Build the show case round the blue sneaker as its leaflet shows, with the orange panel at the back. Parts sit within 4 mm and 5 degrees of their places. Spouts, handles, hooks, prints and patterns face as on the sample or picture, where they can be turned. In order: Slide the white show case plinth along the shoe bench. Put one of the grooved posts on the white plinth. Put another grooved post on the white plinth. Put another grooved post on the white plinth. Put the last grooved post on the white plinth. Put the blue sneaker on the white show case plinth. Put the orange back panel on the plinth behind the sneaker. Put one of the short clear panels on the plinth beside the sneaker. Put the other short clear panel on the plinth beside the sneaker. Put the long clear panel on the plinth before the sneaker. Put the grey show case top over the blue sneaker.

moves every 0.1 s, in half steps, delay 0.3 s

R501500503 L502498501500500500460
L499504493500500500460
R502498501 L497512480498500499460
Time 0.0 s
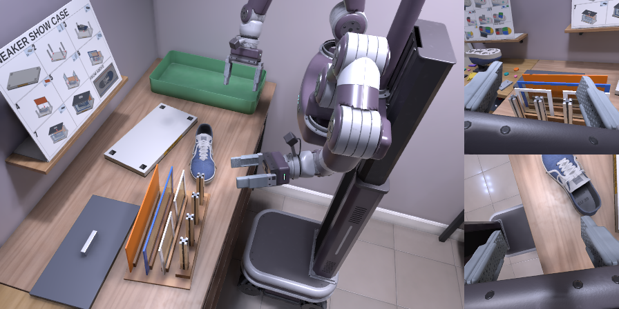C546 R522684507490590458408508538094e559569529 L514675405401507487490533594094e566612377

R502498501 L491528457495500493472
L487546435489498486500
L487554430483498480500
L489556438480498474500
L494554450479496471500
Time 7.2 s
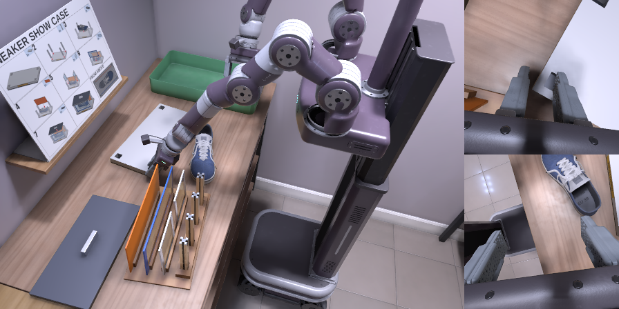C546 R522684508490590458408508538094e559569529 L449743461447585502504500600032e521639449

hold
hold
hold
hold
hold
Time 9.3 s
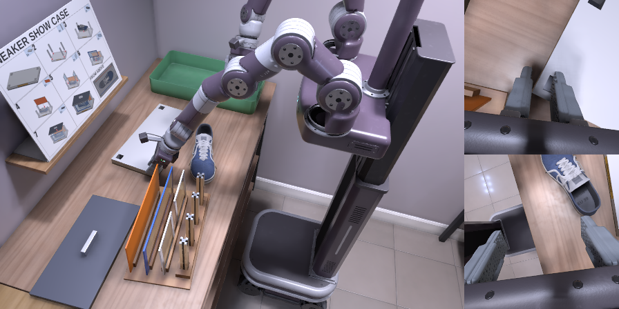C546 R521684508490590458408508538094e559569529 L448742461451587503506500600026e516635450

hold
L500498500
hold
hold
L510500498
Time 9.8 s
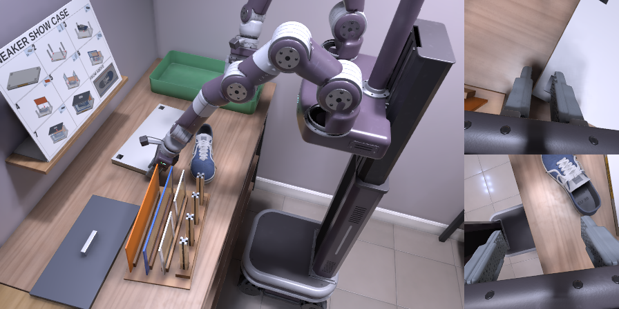C546 R522684508490590458408508538094e559569529 L448745461451587503506500600026e517638450

L517500498
L526502498
L535502498
L543504495
L547506495500502496500
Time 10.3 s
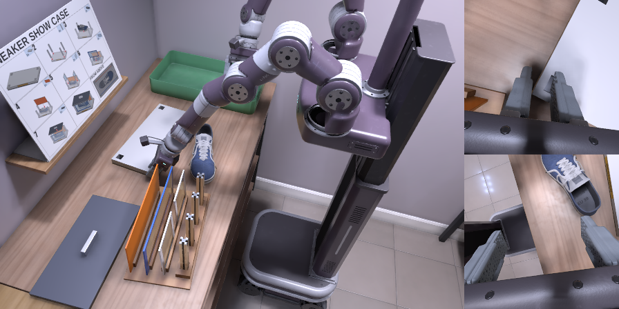C546 R521684508490590458408508538094e559569529 L449745461450587503506500600026e518638449

L542506497
L536506496
L527506496
hold
hold
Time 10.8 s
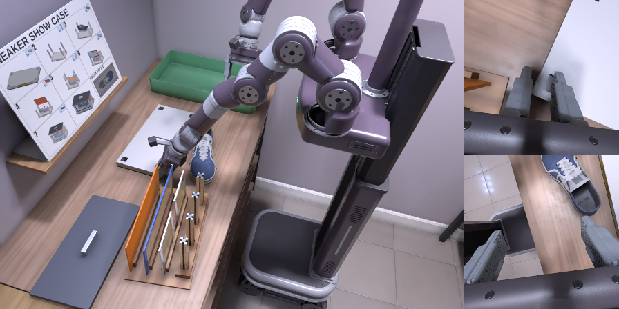C546 R522684508490590458408508538094e559569529 L455744461449586503506499600026e525639448

L507492499
L504476502499500497520
L510448503498490499500
L523432503498478499500
L536428500500470500500
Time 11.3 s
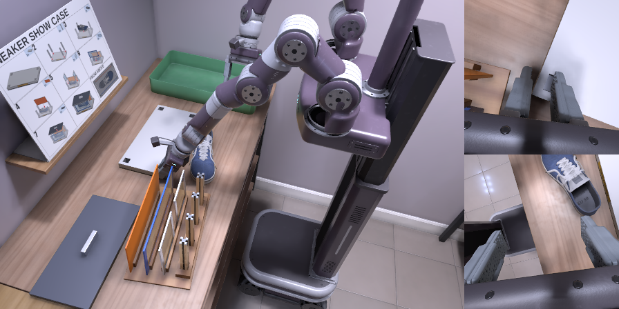C546 R521684508490590458408508538094e559569529 L457744460450587503506500600026e526637448

L545432496501466498500
Re502500501 L550438490499464497500e508422520
L554438483499462497500
L557440473498462499500
L560446466498464499500
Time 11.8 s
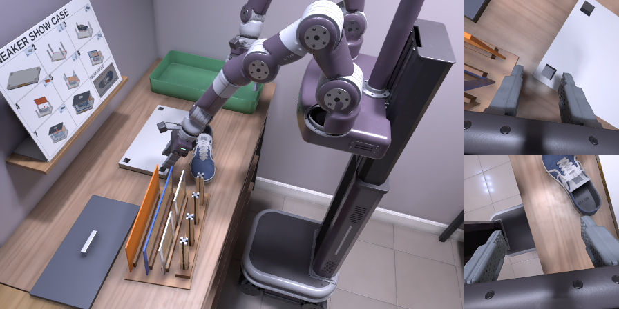C546 R522684508490590458408508538094e559569529 L463727461451587493486500599046e530620451

L565450457500462500500
L567454449501462498500
L568458438499462497500
L567464431499462497500
L562470424498462499500
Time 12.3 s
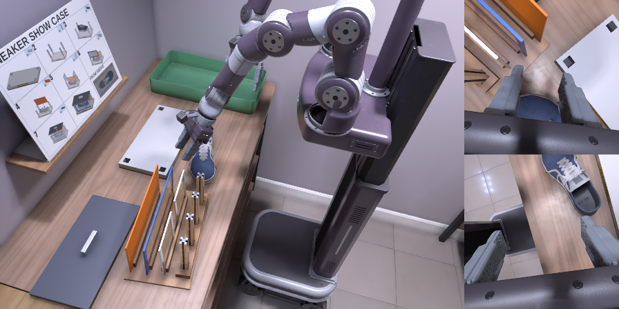C546 R522684508490590458408508538094e559569529 L478712453456587477454500589046e538603452

L561474417498462499500
L560480414498462499500
L558482410498462499500
L557486408499462497500
L556488409499462497500
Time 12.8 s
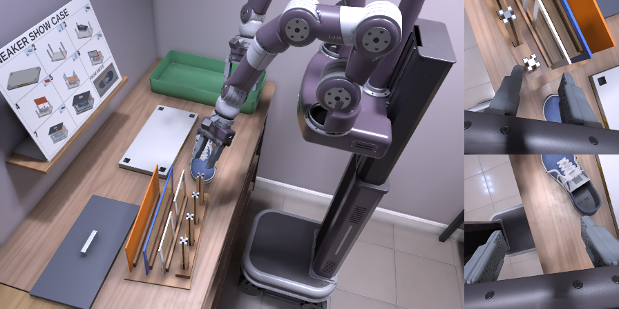C546 R522684508490590458408508538094e559569529 L495703434467587464427500568046e547592445

L551490414498462499500
L549490417497462501500
L549492422498462499500
L548492428498464499500
L536494449498474499500
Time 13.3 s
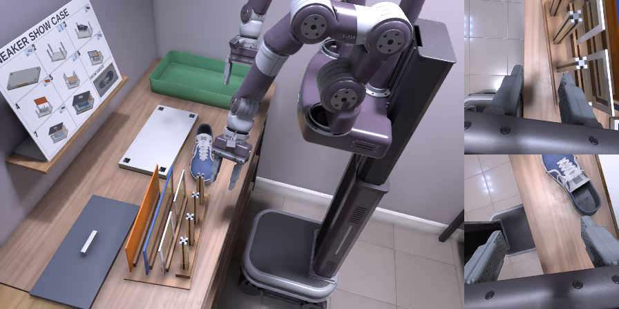C546 R522684508490590458408508538094e559569529 L509699411482588456408500539046e549585436

L524496467498482499500
L513498484
L505498494
hold
hold
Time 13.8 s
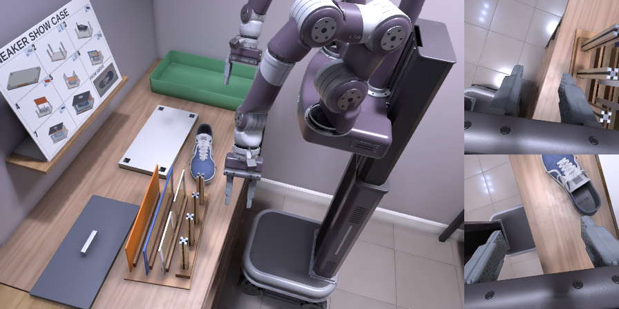C546 R522684508490590458408508538094e559569529 L519698395494588452401501513046e549584429

B500500499
B499498490
B497495473
B494493456
B492491445
B492490440
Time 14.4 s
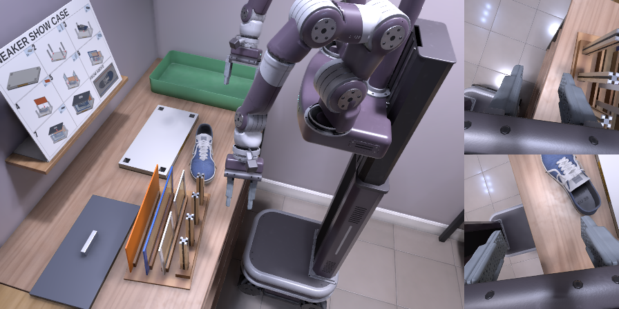C546 R522684509490590458408508539094e560569530 L519698395495587452401501513046e549584430

B493491443
B494492453
B495495468
B498498484
B499498487
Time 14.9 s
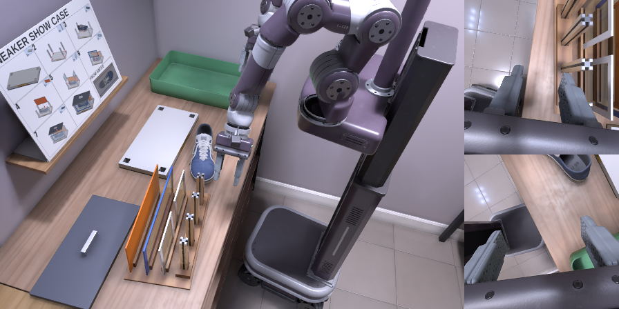C546 R536684528482590461418508557094e576569541 L510698417485587454405501532046e546584444

B498494475
B496491457
B495489444
B495488440
B495488444
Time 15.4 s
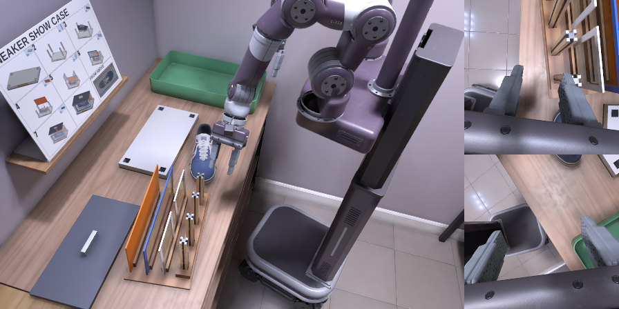C546 R542684535478590463424508564094e585569545 L506698427481588456409501541046e545584452

B496491455
B498495471
hold
hold
hold
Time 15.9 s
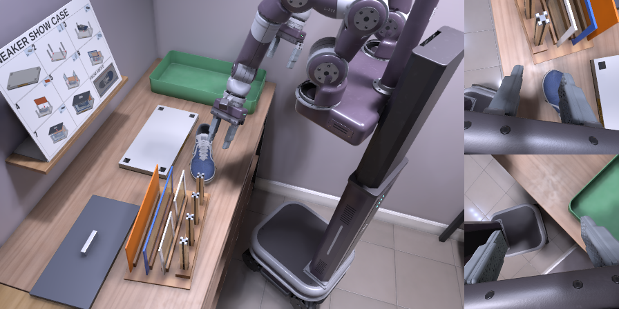C546 R561684552471590468438508578094e604569552 L504698453472587460419501559046e546584469

hold
hold
L498498486500494500500
L491500469500488500500e476498490
Re498498499 L483502446500478500500e459498483
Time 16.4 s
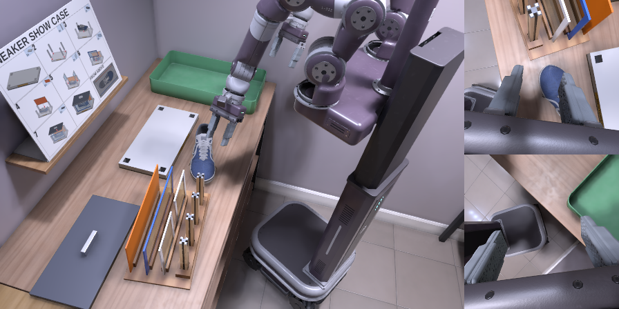C546 R562684552471590469440508579094e605569553 L503698455472587461420501560046e546584470

L475506431500470500500e455508474
L474510428500464500500e455516470
L476512429500462500500e453518469
L479516433499464502500e453524469
L478520437499466502500e456528468
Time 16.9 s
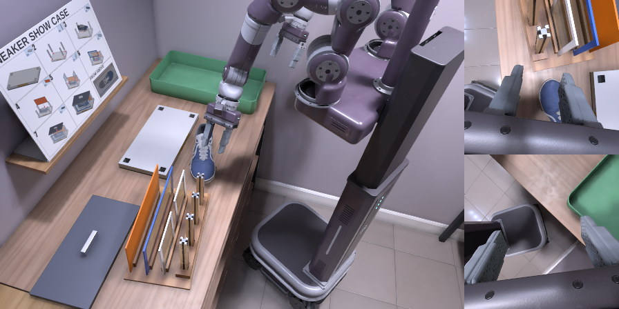C546 R562684553471590469440508579094e605569553 L500699445478588457412501547046e539584467

L483518451499474502500e465524473
L489514465499484502500
L496506482499492502500
L501500494
hold
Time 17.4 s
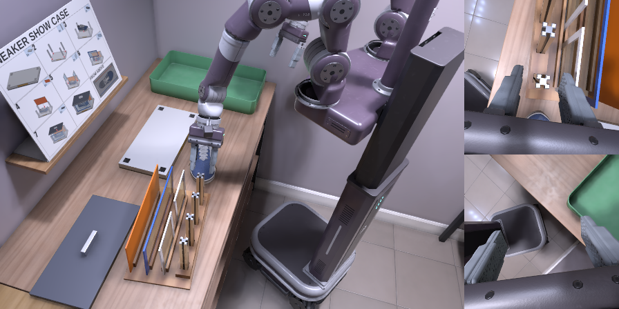C546 R562684553471590469440508579094e605570553 L493704428493588453402501518046e527590458

hold
L502516501
L500534500
L500550500
L500558500
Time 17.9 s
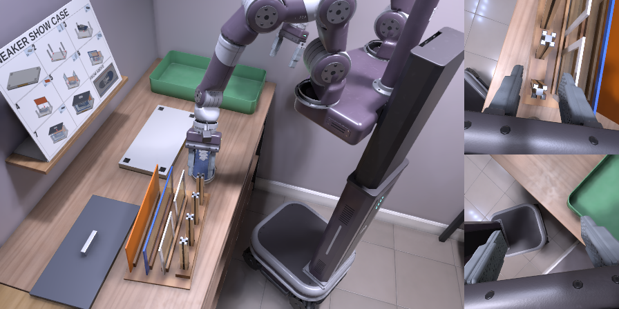C546 R562684553471590469440508579094e605570553 L492705426494588452401501514046e525592457

L500552500
L502540501
L503520499500502500500
L503504499
hold
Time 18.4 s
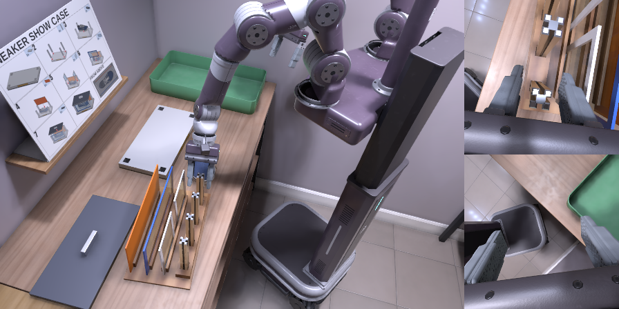C546 R562684552471590469440508579094e605570553 L492719426494588452401501514046e521603456

L502498501502500501460
L502498501502500501460
L503498499500500500469
hold
hold
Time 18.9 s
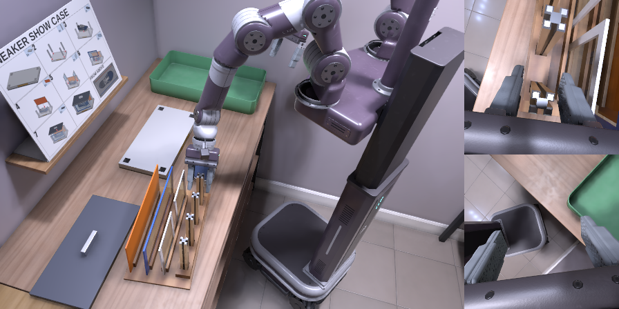C546 R562684553471590469440508579094e605570553 L492722426494588453401501515031e520606456

hold
L504480502
L503462504
L498442512500506500500
L492432528500512500500
L482436552500522500500
L473448574500532500500
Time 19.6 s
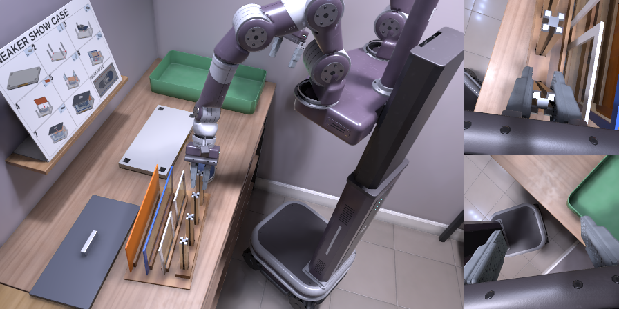C546 R562684552471590469440508579094e605570553 L492718426494588453401501515024e521603456

L468462585500536500500
L466472588500538500500
L464480592502538501500
L462486595502538501500
L460490599502538501500
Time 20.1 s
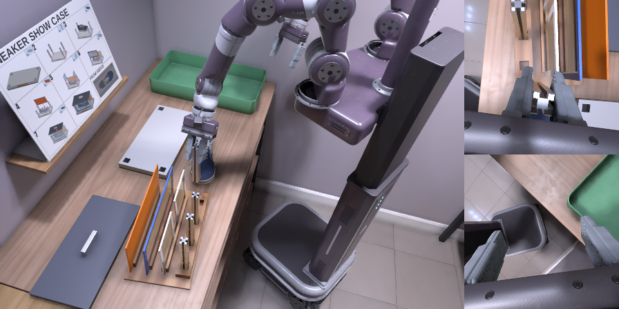C546 R562684553471590469440508579094e605570553 L486703441483588455407501537024e526590465

L462494600503538499500
L460498603502538501500
L458502607502540501500
L457502609502540501500
L457502609502538501500
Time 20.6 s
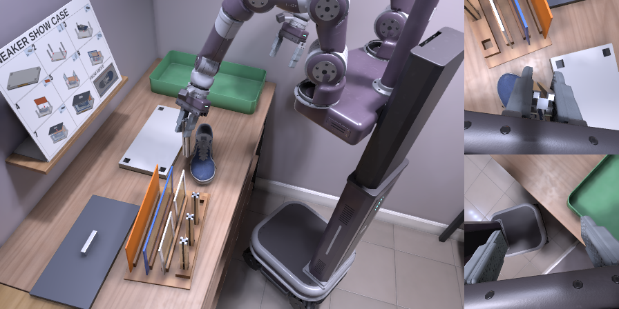C546 R562684553471590469440508579094e605569553 L475700466469588464425501567024e526588477

L458504607502538501500
L459504605502538501500
L458504607502540501500
L460504603502540501500
L461506601502538501500
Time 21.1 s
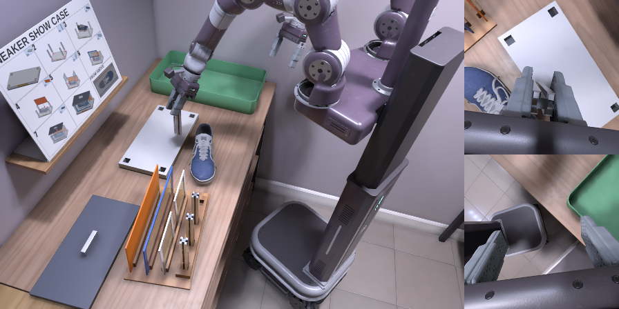C546 R562684553471590469440508579094e605569553 L464702495459588477453501588024e522593490

L462506600502538501500
L461506597502540501500
L464508592502538501500
L465512590502538501500
L468514585502538501500
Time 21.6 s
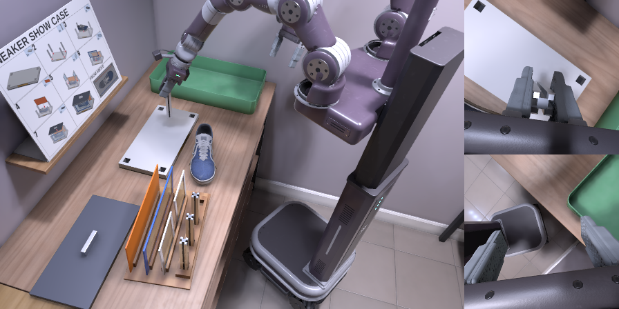C546 R562684553471590469440508579094e606569552 L453704522454588493486501599024e517600501

L474520572502534501500
L479524559503528504500
L486528536503518504500
L496528516502508501500
L501518503
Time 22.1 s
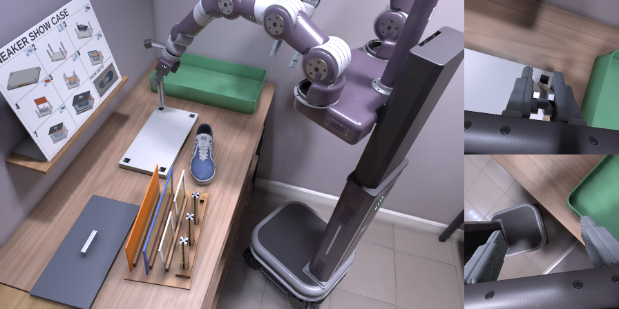C546 R562684553471590469440508579094e606569552 L443709545455589509520501598024e511611508

hold
hold
hold
hold
L504504500
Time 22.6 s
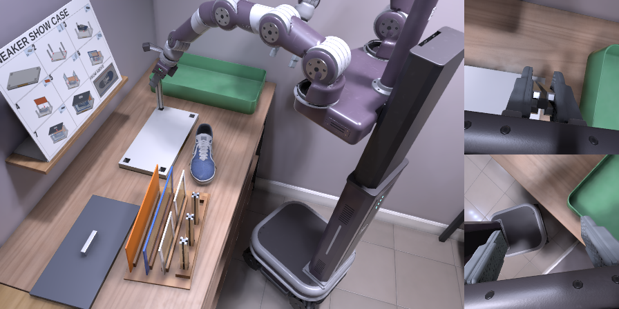C546 R562684553471590469440508579094e606569552 L441715550455588513528500596024e510619510

L505512498
L504516497
L503518499
L500524500
L500528500
L500530500
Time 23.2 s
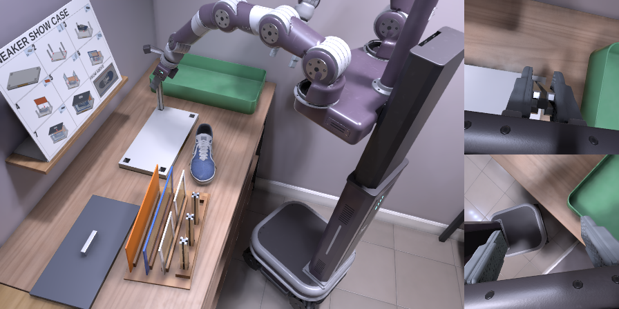C546 R562684553471590469440508579094e606569552 L442718550455588513528500596024e510621510

L499526502
L499522502
hold
hold
hold
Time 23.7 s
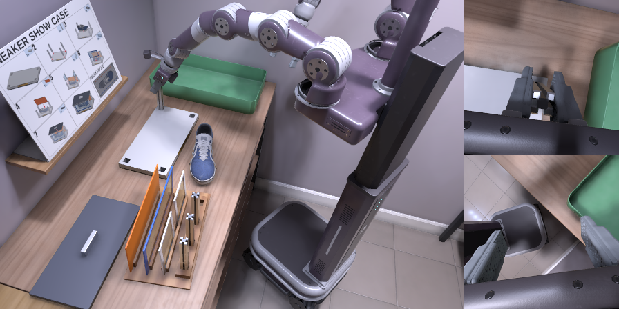C546 R562684552470590469440508579094e605569553 L441722550455588513528500596024e509627510

L500516500
L502512501
L502506501
L504502502502500501522
L504500502
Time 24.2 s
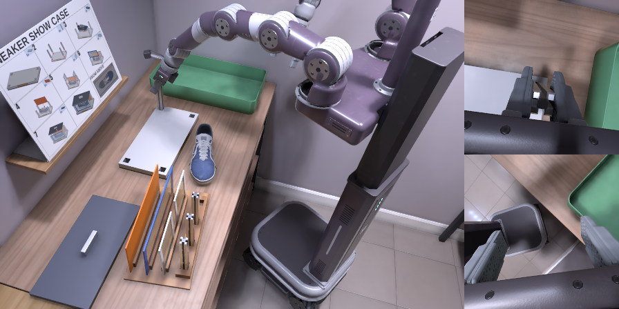C546 R563684552470590469440508579094e605570553 L441722550455588513528500596024e510627510

hold
hold
L504492497
L504480497500500500500
L503464499
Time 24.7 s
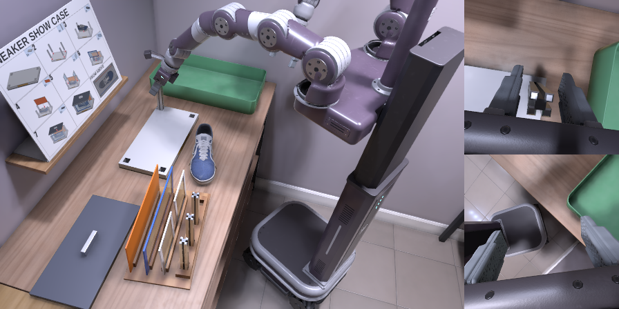C546 R562684553471590468440508579094e606569553 L441723550455588513528500596046e510626510

L503440499
L503422495
L507418481
L512426463
L516442434500498500500
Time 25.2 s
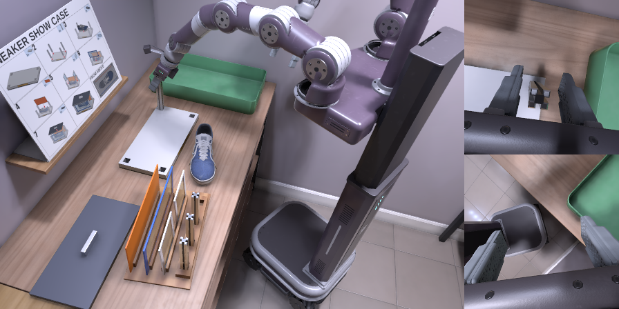C546 R562684553471590468440508579094e606569552 L441715550455588513528500596046e510619510

L520456409500496500500
L525472396500496500500
L528486393498496499500
L528494393498496499500
L528496393500496500500
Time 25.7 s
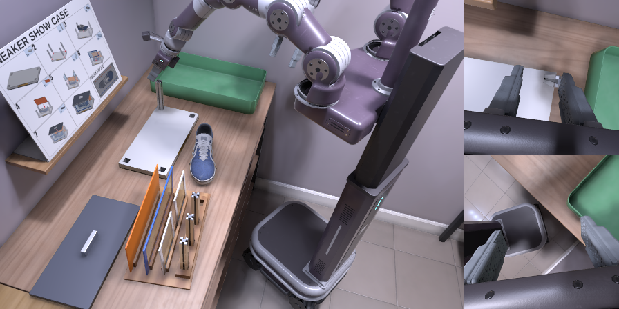C546 R562684553471590468440508579094e606569552 L444698537454588513527500596046e512598502

L529500391500496500500
L530502389500496500500
L531504392498496499500
L529504391498496499500
L529504391498496499500
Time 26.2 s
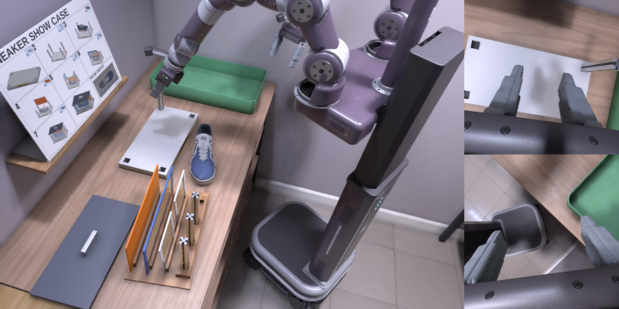C546 R562684553471590468440508579094e605569553 L450696508453588512524499597046e518590485

L530506394499496502500
L530506394499496502500
L530504389
L529504391498496499500
L529504391
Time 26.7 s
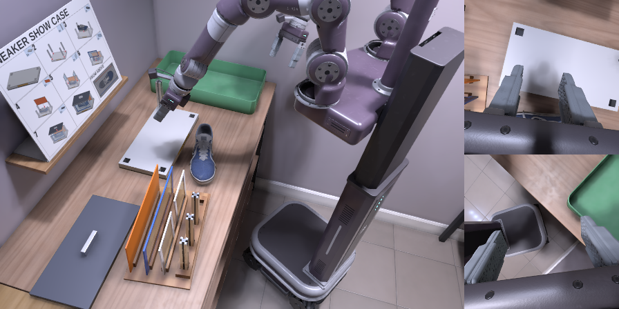C546 R562684553471590468440508579094e605570553 L458697480453587511521499598046e525589468

L530506394498496499500
L531504392
L532506395499496502500
L532506395499496502500
L533506393497496501500
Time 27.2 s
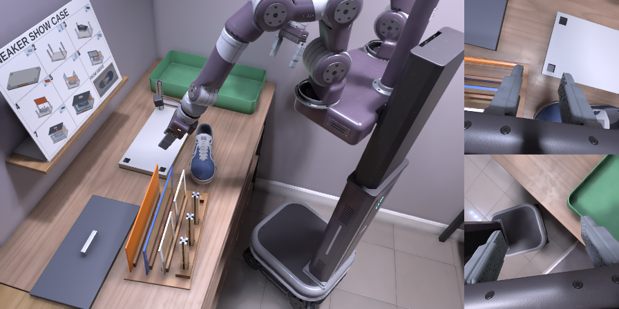C546 R562684553471590468440508579094e605570553 L465698451452587510518499598046e529589453

L533508393498496499500
L534510394498496499500
L536512395498496499500
L534514398499496502500
L533514405499496502500
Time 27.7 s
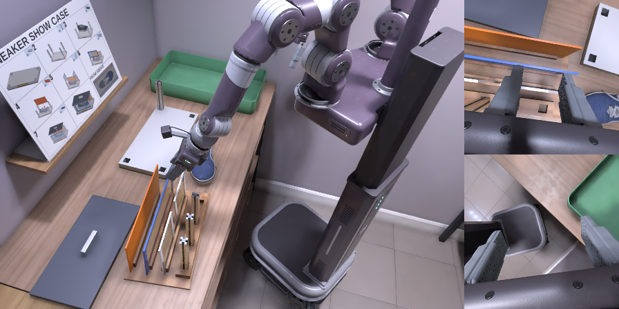C546 R562684552471590468440508579094e605570553 L473701422451587509515499599046e531590436

L526512428
L518510456498498499500
L508506480
hold
hold
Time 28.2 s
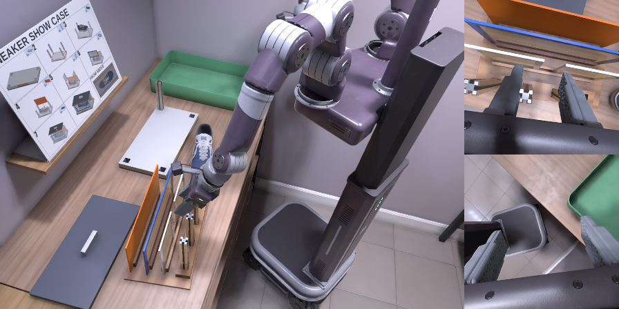C546 R562684552471590469440508579094e605570553 L481705397450586508513498599046e535595420

L502496501
L502500501
L502514501
L500532500
L500550500500498500500
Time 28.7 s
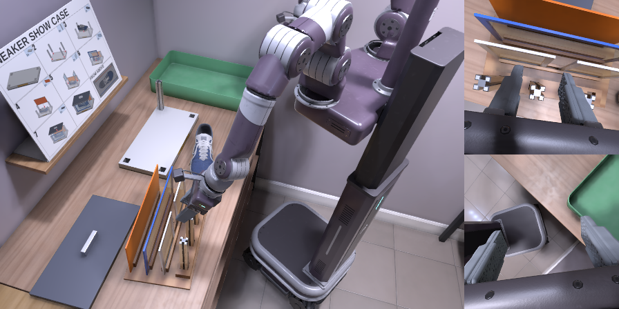C546 R562684552471590469440508579094e605570553 L482706395451587507512499599046e535596418

L500560500
L502554501497498501500
L502540501
L502520501
hold
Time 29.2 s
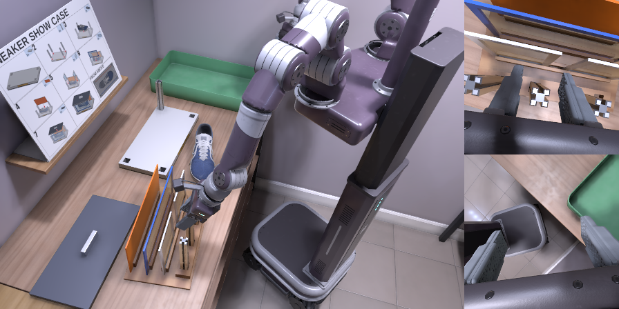C546 R562684552471590469440508579094e605570553 L481716394451587507511498599046e533605416

L504498502
L502498501500500500460
L502498501500500500460
L502498501500500500469
hold
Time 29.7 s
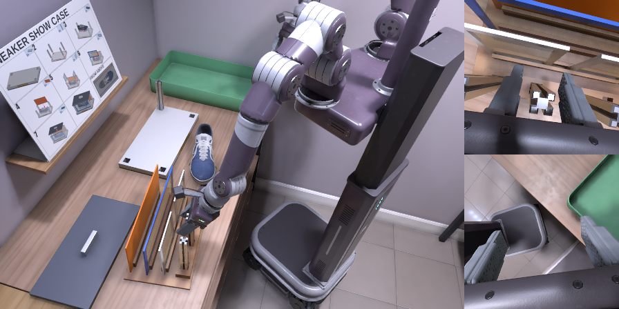C546 R562684552471590469440508579094e605570553 L482722395450587506511500599046e533610416

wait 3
L502482501
L502464501
L501436503
L500414509
L495402518500502500500
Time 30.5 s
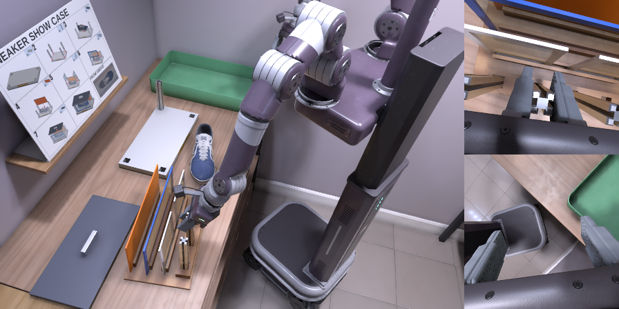C546 R562684552471590469440508579094e605570553 L481719395451587506511500599024e533609416

L488398528
L478404538502504501500
L466410548502506501500
L455426560500506500500
L445442568500506500500
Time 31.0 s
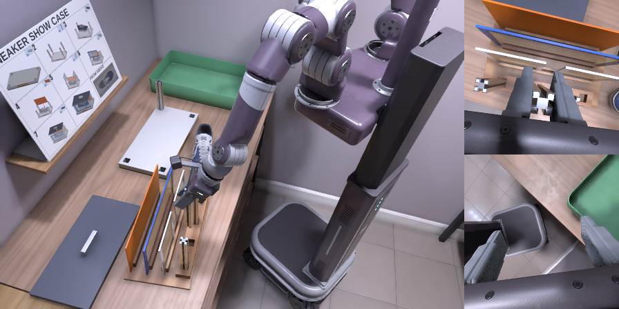C546 R562684552471590469440508579094e605570553 L479696399450587506511500599024e535590422

L435460574
L434478576502504501500
L430492579502506501500
L430502579
L430510579501504503500
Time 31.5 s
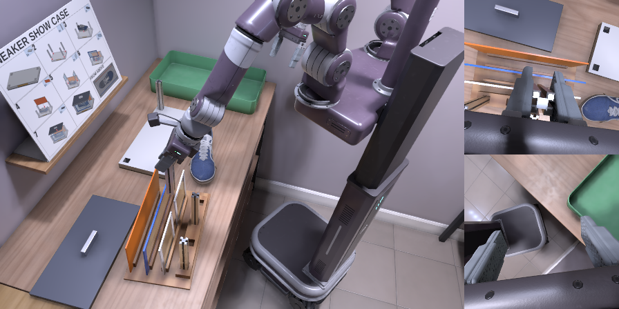C546 R562684552471590469440508579094e605570553 L465681416451587507516500599024e532577434

L432516580501504503500
L435522581499504502500
L439526579500504500500
L442530578502504501500
L442536578501504503500
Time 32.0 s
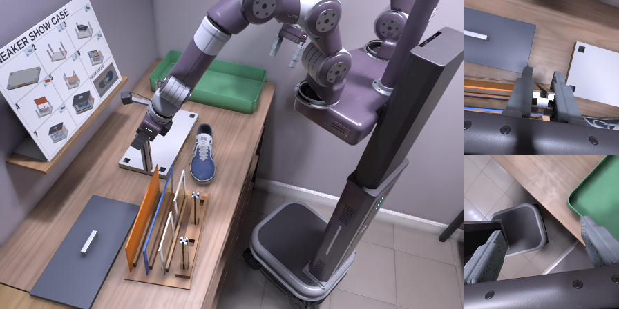C546 R562684552471590469440508579094e605570553 L446684437452587510520500598024e520580444

L444540577499504502500
L448546579500504500500
L452552576502504501500
L455558574501506503500
L463558562
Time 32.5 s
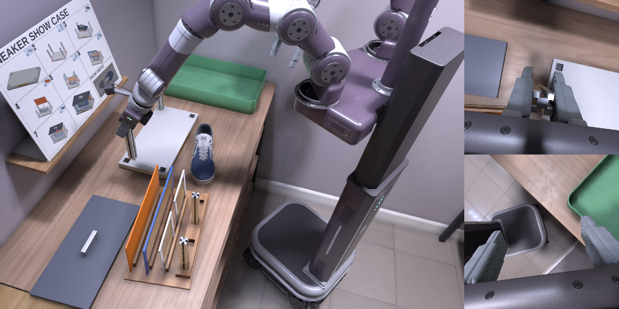C546 R562684553471590469440508579094e606569553 L431695458452587511523501597024e506590455

L473556552501504503500
L484548530
L494536511
L502518501500500500500
hold
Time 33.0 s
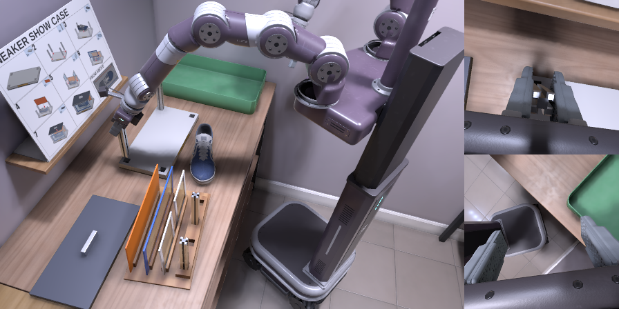C546 R562684553471590469440508579094e606569553 L421711475452587513527500596024e496607465

L504498500
hold
L504498500
L505504498
L505512498
